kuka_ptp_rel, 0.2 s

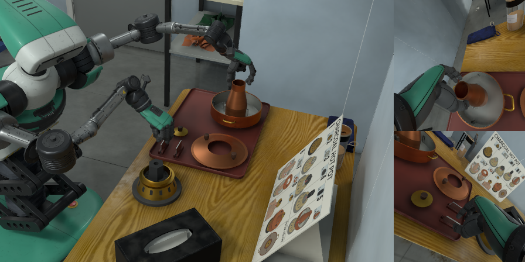R joints 111 2 -82 98 48 -93 80, 529 159 54, 5 1 -100, 98 20 5, 6, tips 15 31 124, 15 60 126, 6 43 74, -10 40 66, -22 39 60. L joints 141 67 -100 84 66 -88 62, 644 483 159, 0 0 -100, -66 -75 1, 57, tips 15 -10 124, 24 -82 125, 6 -83 126, -10 -40 67, -21 -39 60. Torso joints 56. Base. Camera 1221 -914 1017, -38 72 -59, 87 50 5

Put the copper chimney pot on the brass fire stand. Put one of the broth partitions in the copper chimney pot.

R: PTP_REL {A1 -0.88, A2 0.10, A3 -0.82, A4 -0.06, A5 -0.94, A6 0.71, A7 0.28}
R: GRIP(0.0)
R: SET_thumb({thumb_x 0.1, thumb_y 2.5, thumb_z 0.0})
R: SET_index({index_x 1.1, index_y -3.7, index_z 0.1})
L: PTP_REL {A1 -1.05, A2 0.62, A3 -0.08, A4 0.77, A5 -0.41, A6 0.88, A7 0.66}
L: GRIP(49.2)
L: SET_thumb({thumb_x 0.1, thumb_y -2.7, thumb_z 0.0})
L: SET_index({index_x 0.0, index_y 2.9, index_z 0.0})
L: SET_middle({middle_x 0.0, middle_y 3.0, middle_z 0.0})
